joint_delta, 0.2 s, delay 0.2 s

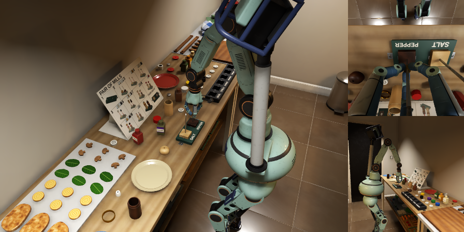R joints 14 13 139 5 22 -75, 296 -74 86, 0 0 -100, 54 84 1, 9, tips 0 -10 146, 11 8 146, -13 8 146. Torso joints 294. Base. Camera -110 1127 1088, 31 -71 -63, -92 -39 -1

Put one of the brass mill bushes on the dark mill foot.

R501516504505478494491t499510495i484494492m518490489 B500500500
